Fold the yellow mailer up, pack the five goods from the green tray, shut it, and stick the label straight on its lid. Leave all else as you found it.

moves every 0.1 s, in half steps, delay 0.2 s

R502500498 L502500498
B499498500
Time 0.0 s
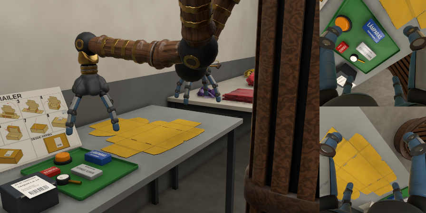C513 R542562592500600500446500416196t500390679i609500679m500609679r391500679e525515492 L436566506500600500555500584195t500610679i610500679m500390679r390500679e526501453

B498493499
B496486499
R502500500 B494479498
B492472497
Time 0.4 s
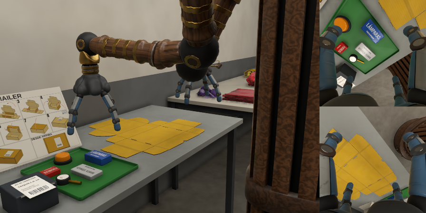C513 R544562593500600500446500416196t500390679i609500679m500609679r391500679e526515493 L438566507500600500555500584195t500610679i610500679m500390679r390500679e527501454

B490466497
B488461497
B487456496
B486452495
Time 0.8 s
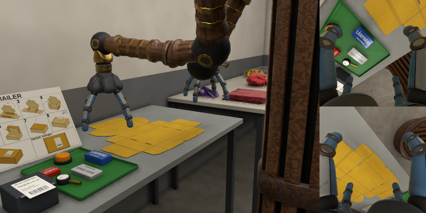C513 R556562602500600500445500417196t500390679i609500679m500609679r391500679e536515501 L449566518500600500555500583195t500610679i610500679m500390679r390500679e536501462

B485449495
B484446495
R502500498 B483444494
B483443494
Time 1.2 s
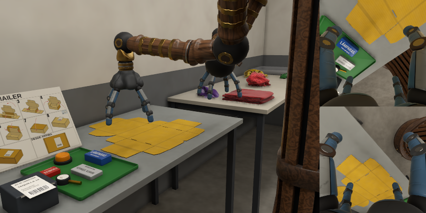C513 R576562617500600500444500417196t500390679i609500679m500609679r391500679e554515516 L468566534500600500557500582195t500610679i610500679m500390679r390500679e554501477

B483443494
B483444495
B484446495
B485449495
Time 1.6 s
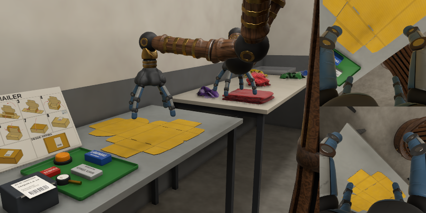C513 R600562634500600500442500418196t500390679i609500679m500609679r391500679e576515533 L491566553500600500558500581195t500610679i610500679m500390679r390500679e575501494

B486452495
B487456496
B488461496
B490467496
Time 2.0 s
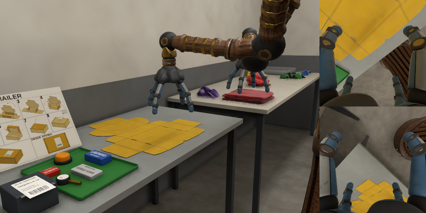C513 R621562649500600500441500419196t500390679i609500679m500609679r391500679e596515549 L511566569500600500559500581195t500610679i610500679m500390679r390500679e595501509

B492472497
L498500496 B494478498
B496486499
B498493499
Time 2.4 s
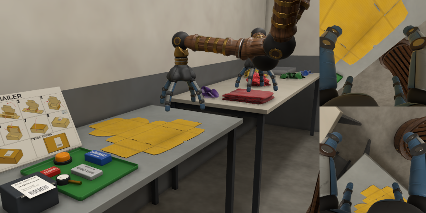C513 R635562658500600500440500420196t500390679i609500679m500609679r391500679e610515559 L524566580500600500560500580195t500610679i610500679m500390679r390500679e608501520

hold
hold
hold
hold
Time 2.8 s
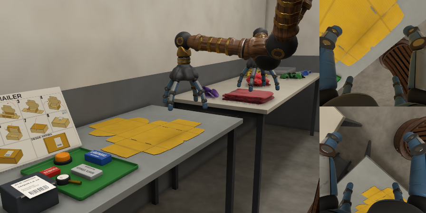C513 R637562660500600500440500420196t500390679i609500679m500609679r391500679e613515561 L526566581500600500560500580195t500610679i610500679m500390679r390500679e611501522

hold
hold
hold
hold
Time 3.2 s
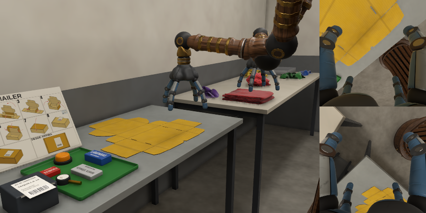C513 R637562660500600500440500420196t500390679i609500679m500609679r391500679e613515561 L526566582500600500560500580195t500610679i610500679m500390679r390500679e611501522

hold
L496498498
L490496499502500502500
L486492498
L480490498502502504500
L476488499502502504500e484506498
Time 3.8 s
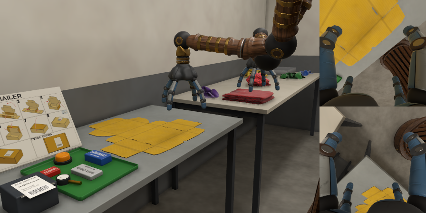C513 R637562660500600500440500420196t500390679i609500679m500609679r391500679e613515561 L524566582499600500560500580195t500610679i610500679m500390679r390500679e611500523

L472486499504502504500e479508496
L466486498505502505500e478506499
L462482498505502507500e478506499
L457480497505502507500e473506497
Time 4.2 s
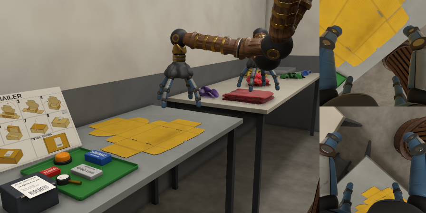C513 R637562660500600500440500420196t500390679i609500679m500609679r391500679e613515561 L518563582497600503561500579195t500610679i610500679m500390679r390500679e607501523

L453478497505504507500e471506497
L451476496505504507500e470506498
L449476494507504509500e469508496
L445474492507506509500e467510492
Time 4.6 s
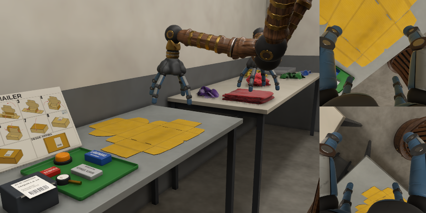C513 R637562660500600500440500420196t500390679i609500679m500609679r391500679e613515561 L508558582491599506563501577195t500610679i610500679m500390679r390500679e601502522

L445472490505506509500e465510492
L442470489505506511500e465508490
L442470487505506511500e464510488
L442470485505506511500e462510486
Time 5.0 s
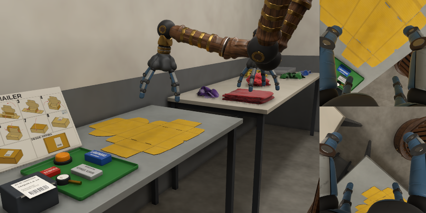C513 R637562660500600500440500420196t500390679i609500679m500609679r391500679e613515561 L495552581485598510566503575195t500610679i610500679m500390679r390500679e594504521

L442470485506506513500e462512482
L444470482504508514500e461512480
L445470478503510512500e461512480
L445470478503510512500e461512478
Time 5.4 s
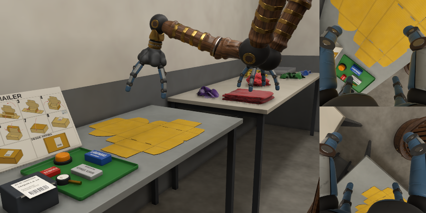C513 R637562660500600500440500420196t500390679i609500679m500609679r391500679e613515561 L481545578477596514570507571195t500610679i610500679m500390679r390500679e585506518

L447472476504510514500e463512474
L451474474502510514500e465512472
L455476473501510512500e465512472
L457478473501510512500e464512470
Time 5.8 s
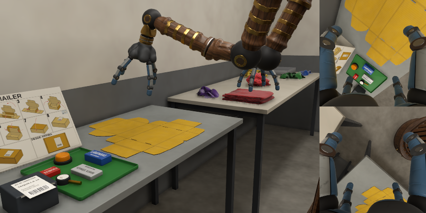C513 R637562660500600500440500420196t500390679i609500679m500609679r391500679e613515561 L469538574469593518574512566195t500610679i610500679m500390679r390500679e577509514

L461478472499512512500e466512468
L465482472499512512500e470512465
L468486471499512510500e472512465
L472488471499514510500e474512463
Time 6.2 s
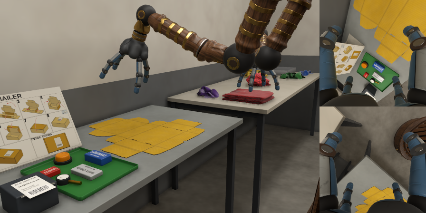C513 R637562660500600500440500420196t500390679i609500679m500609679r391500679e613515561 L459533568463591520579520559195t500610679i610500679m500390679r390500679e569511507

L474490471499514510500e476512463
L478494470497514508500e477512462
L485498472497514508500e481512462
L487500473497514508500e485512461
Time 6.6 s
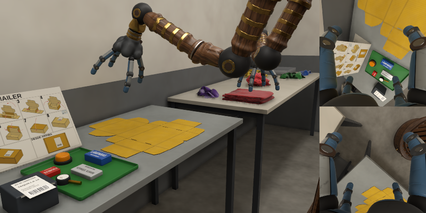C513 R637562659500600500440500420196t500390679i609500679m500609679r391500679e613515561 L453531562458588522583527550195t500610679i610500679m500390679r390500679e563514499

L491502473497514506500e487510461
L495504474496514504500e490510463
L499508476498514504500e494510462
L501508478498514504500e496510464
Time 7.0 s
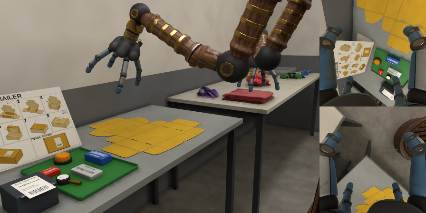C513 R637562659500600500440500420196t500390679i609500679m500609679r391500679e613515561 L450531557456587524586533539195t500610679i610500679m500390679r390500679e559516491

L505510477496514502500e498510466
L508512481496514502500e498510468
L512514482498514502500e502508468
L514516482498514502500e504508469
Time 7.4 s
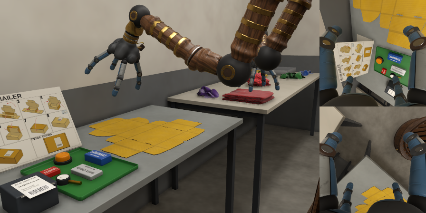C513 R637562659500600500440500420196t500390679i609500679m500609679r391500679e613515561 L450533552457586527589536529195t500610679i610500679m500390679r390500679e558519483

L515516486498514500500e503506473
L517516490496516500500e503506475
L517514492496518502500e503504477
L518516496494518503500e504504479
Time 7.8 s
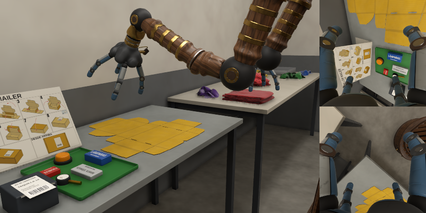C513 R637562659500600500440500420196t500390679i609500679m500609679r391500679e613515561 L453536549459586530591538518195t500610679i610500679m500390679r390500679e559521476

L518518500492520503500e502504484
L516518502492524503500e499502488
L515518504490526503500e497502490
L515518508489526505500e495500493
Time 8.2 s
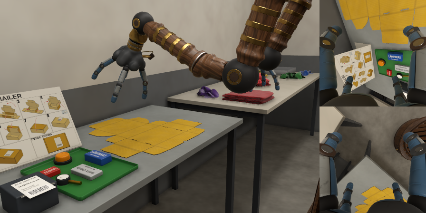C513 R637562659500600500440500420196t500390679i609500679m500609679r391500679e613515561 L457540549461587531592540501195t500610679i610500679m500390679r390500679e560522471

L513518511487528506500e493498493
L511518509487530506500e491498495
L509518507487528506500e492498497
L507516505487524506500e492498497
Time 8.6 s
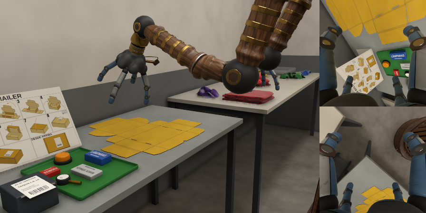C513 R637562659500600500440500420196t500390679i609500679m500609679r391500679e613515561 L460544551465588531587543477195t500610679i610500679m500390679r390500679e560522469

L507512505489522505500e492498497
L507512505491520505500e492498497
L506512503491516505500
L504510502492514503500
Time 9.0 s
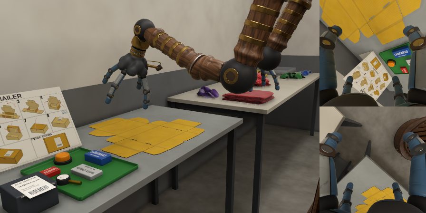C513 R637562659500600500440500420196t500390679i609500679m500609679r391500679e613515561 L461548553466590529579543457195t500610679i610500679m500390679r390500679e558521468

L504508502494512503500
L502506502494510503500
L504504502496508500500
L504502500498504500500
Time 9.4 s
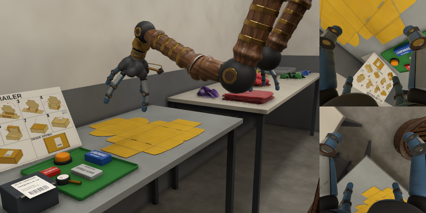C513 R637562659500600500440500420196t500390679i609500679m500609679r391500679e613515561 L462550554467590527573543446195t500610679i610500679m500390679r390500679e557521468

hold
hold
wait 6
R498500500
R492498503500500502500
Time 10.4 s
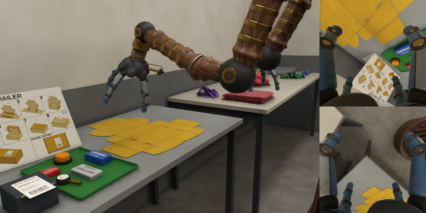C513 R637562659500600500440500420196t500390679i609500679m500609679r391500679e613515561 L462551554467591526571542444195t500610679i610500679m500390679r390500679e557521468

R485496508502500502500 L502500498
R475494511502500504500e498500504
R469494514502500504500e499500506
R466492516502498504500e497498508
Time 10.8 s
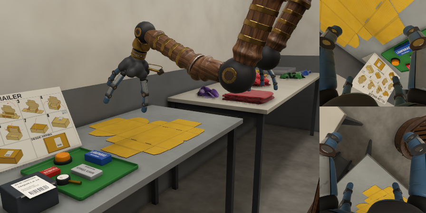C513 R634561661499600501440500420196t500390679i609500679m500609679r391500679e613515562 L462551554467591526571542444195t500610679i610500679m500390679r390500679e557521468

R458490517503498506500e495496509
R450488520505500507500e493494509
R444484523505500507500e493494511
R438482523505498507500e493494513
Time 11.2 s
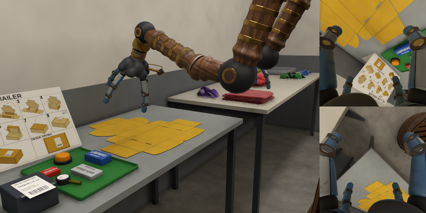C513 R625559665496600502441499420196t500390679i609500679m500609679r391500679e612514564 L462551554467591526571542444195t500610679i610500679m500390679r390500679e557521468

R434480524505498509500e493494513
R430478524505498509500e492494515
R424476523505498509500e492494517
R420472521505498511500e494494517
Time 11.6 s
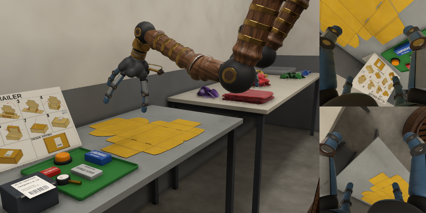C513 R610555671490599505441498419196t500390679i609500679m500609679r391500679e610513567 L462551554467591526571542444195t500610679i610500679m500390679r390500679e557521468

R416470520505498511500e494492519
R416468518503498510500e492492519
R413468514503498510500e492492521
R411468510503498512500e494492521
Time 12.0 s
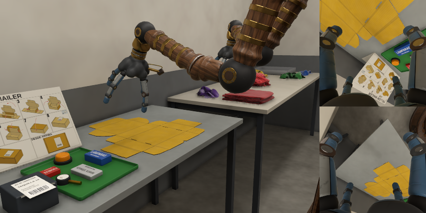C513 R591548676483598508443496418196t500390679i609500679m500609679r391500679e608511571 L462551554467591526571542444195t500610679i610500679m500390679r390500679e557521468

R412466508503498510500e496492521
R412466504503498510500e497492523
R411468500501496510500e497492523
R415468496501496508500e497490525
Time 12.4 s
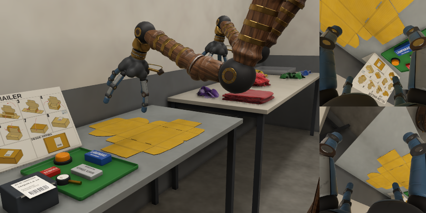C513 R571541679477597509444494417196t500390679i609500679m500609679r391500679e607509576 L462551554467591526571542444195t500610679i610500679m500390679r390500679e557521468

R418470491501498506500e499490524
R420472487501498506500e499492524
R424476485e499492524
R429480482498498504500e501490524
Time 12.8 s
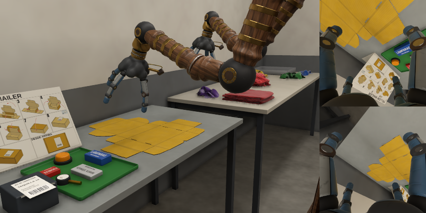C513 R551534678473596508446492416196t500390679i609500679m500609679r391500679e606507582 L462551554467591526571542444195t500610679i610500679m500390679r390500679e557521468

R435484477496498502500e501490526
R439488475e503492526
R445494474498498500500e503492524
R450498472496498498500e503492524
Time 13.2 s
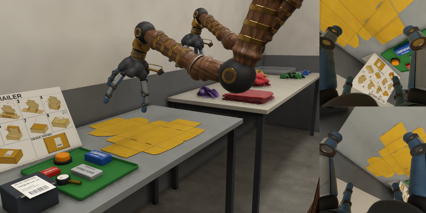C513 R535530673472596507447491416196t500390679i609500679m500609679r391500679e605504587 L462551554467591526571542444195t500610679i610500679m500390679r390500679e557521468

R456502471496500496500e505492524
R465508472498500496500e507492523
R468512471498500496500e509494521
R475514473497502494500e507494521
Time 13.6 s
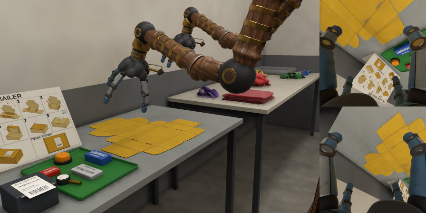C513 R524530667476597504447491416196t500390679i609500679m500609679r391500679e606503593 L462551554467591526571542444195t500610679i610500679m500390679r390500679e557521468

R481516474497502492500e507492521
R485520474495502493500e507492521
R489524475495502493500e508494519
R495526476497504492500e508496517
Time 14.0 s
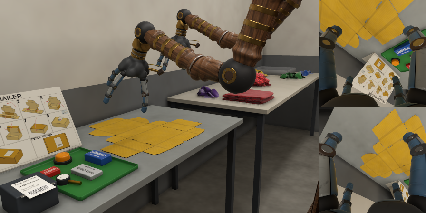C513 R519534661482598503446492417196t500390679i609500679m500609679r391500679e607501597 L462551554467591526571542444195t500610679i610500679m500390679r390500679e557521468

R498524480497504492500e508496515
R500526482497504492500e508496515
R504526483499504492500e508496515
R506524483499502492500e508496513
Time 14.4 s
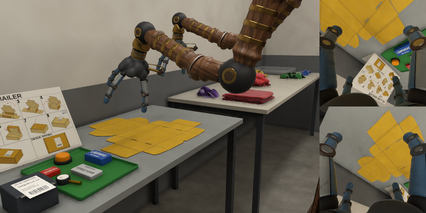C513 R517540657488599501442494418196t500390679i609500679m500609679r391500679e609500601 L462551554467591526571542444195t500610679i610500679m500390679r390500679e557521468

R506522485497502494500e508496513
R509522489499504494500e505496511
R509520489499504494500e505496509
R509518491499502494500e503496510
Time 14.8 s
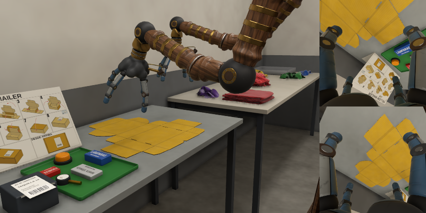C513 R519546654494600501440497420196t500390679i609500679m500609679r391500679e611500604 L462551554467591526571542444195t500610679i610500679m500390679r390500679e557521468

R509516493499502494500e503496508
R507512493e501496506
R505508495498502498500e500498504
R505506495e500498504
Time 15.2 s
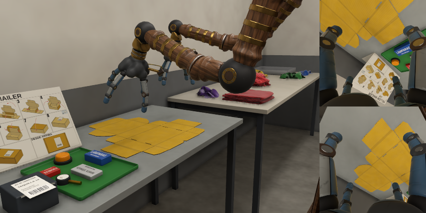C513 R520550652499600500438500421196t500390679i609500679m500609679r391500679e612499605 L462551554467591526571542444195t500610679i610500679m500390679r390500679e557521468

hold
hold
hold
hold
hold
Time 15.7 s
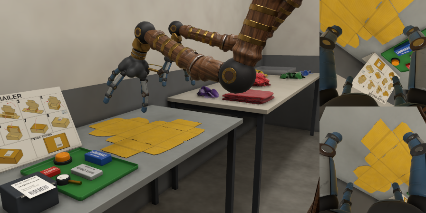C513 R521551651500600500438499422196t500390679i609500679m500609679r391500679e613499606 L462551554467591526571542444195t500610679i610500679m500390679r390500679e557521468

R504500498
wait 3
L502502500
R502508500e496508502 L502510498e494510497
R502524500e496522502 L502522498e494524497
R502538498e498534500 L500536498e498536500
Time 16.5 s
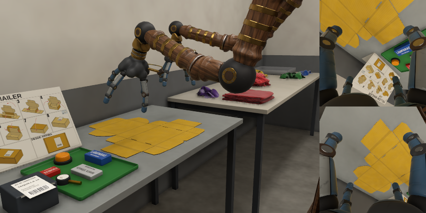C513 R521551651500600500438499422196t500390679i609500679m500609679r391500679e613499606 L462551554467591526571542444195t500610679i610500679m500390679r390500679e557521468

R502546498e498538500 L502546500e500540500
R502548498e498540500 L502548500e502540500
R502542498502500500500e498538500 L502542498e500540500
R502538498e498538500 L504538498e498540500
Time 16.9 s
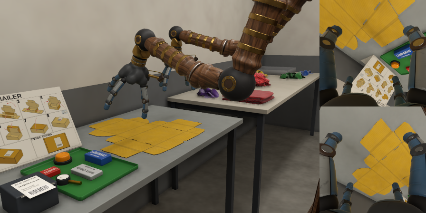C513 R521559651500600499438499422196t500390679i609500679m500609679r391500679e613506606 L462559554467591526571542444195t500610679i610500679m500390679r390500679e557528467

R502540500500500500500e498538500 L502540498e498540500
R502540500e498538500 L502542500e498540500
R502538498e498538502 L502540500e498540500
R502538498e498538502 L502538498e498540502
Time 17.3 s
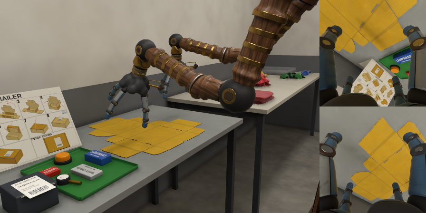C513 R521568651500600500438500422196t500390679i609500679m500609679r391500679e613515606 L462568554467591526571542444195t500610679i610500679m500390679r390500679e557537467

R502538500e498538500 L502538498e498540502
R502538500e498538500 L502538500e498540500
R502540498e498538500 L500538500e496538500
R502534498e498536502 L500532498e496538500
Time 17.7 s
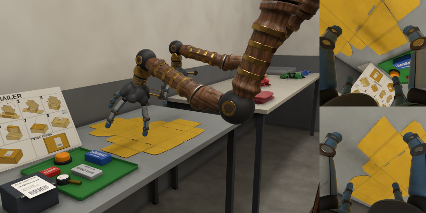C513 R521577651500600500438500422196t500390679i609500679m500609679r391500679e613524606 L462577554467591526571542444195t500610679i610500679m500390679r390500679e558546467

R502520498e496530504 L502522498e494534503
R502506500
hold
hold
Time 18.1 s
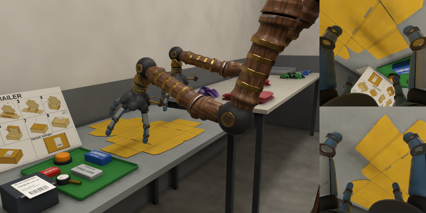C513 R521584651500600500438500422196t500390679i609500679m500609679r391500679e613533606 L462585554467591526571542444195t500610679i610500679m500390679r390500679e557555467

hold
hold
R521506471491500489500t500503500i497500500m500497500r503500500 L489502507491500489500t500497500i496500500m500504500r504500500
R538518449481500478500t500509500i491500500m500491500r509500500 L475500513481500478500t500491500i491500500m500509500r509500500
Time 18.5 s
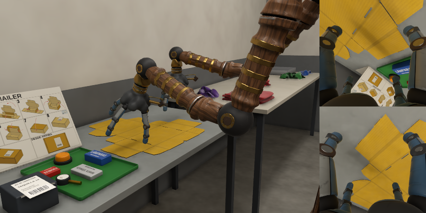C513 R521584651500600500438500422196t500390679i609500679m500609679r391500679e613533606 L462584554467591526571542444195t500610679i610500679m500390679r390500679e557555468

R526544465481500476500t500512500i489500500m500488500r512500500 L468500516479500474500t500488500i488500500m500512500r512500500
R509562487486500480500t500510500i490500500m500490500r510500500 L470502516479502474500t500490500i489500500m500511500r511500500
R502542496491500489500t500499501i497500501m500498501r502500501 L473506513479502474500t500493500i489500500m500511500r511500500
Rt500507502i485500502m500485502r515500502 L479510510481500472500t500495500i489500500m500511500r511500500
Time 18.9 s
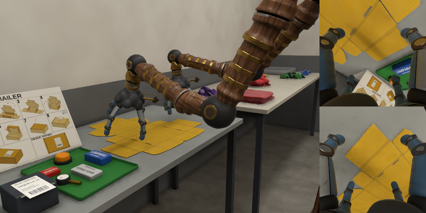C513 R527589644512599490438500422181t500399679i601500679m500600679r400500679e611532606 L458585556479597516576526440181t500601679i600500679m500400679r400500679e542548474

R502498500t500499499i498500499m500498499r502500499 L485512508481500474500t500495500i489500500m500511500r511500500
Rt500502498 L489516507479500474500t500494500i489500500m500511500r511500500
Rt500501499i498500499m500499499r501500499 L491520505479500474500t500492500i489500500m500511500r511500500
Rt500501500i503500500m500503500r497500500 L493520505481500476500t500491500i496500500m500504500r504500500
